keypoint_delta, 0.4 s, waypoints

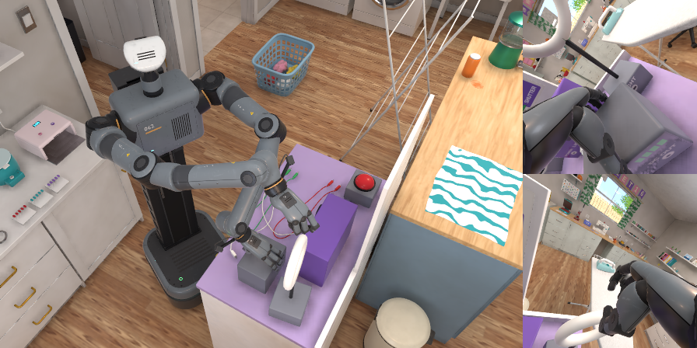R 122 1089 682, 21 97 -12, 59 -23 -78, 16, tips 17 24 108, 26 69 109, 6 44 75, -13 40 67. L 10 1459 782, 18 97 18, -85 6 53, 96, tips 17 24 116, 30 -113 119, 6 -112 122, -18 -110 119. Base. Camera 2421, 0 78 63, 100 -1 0

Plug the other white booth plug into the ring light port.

R501500500497502503502499496t500500500i500500500m500500500r500500500 L499501501497499503499500506t499495503i500509504m500504501r500504501 B500500500
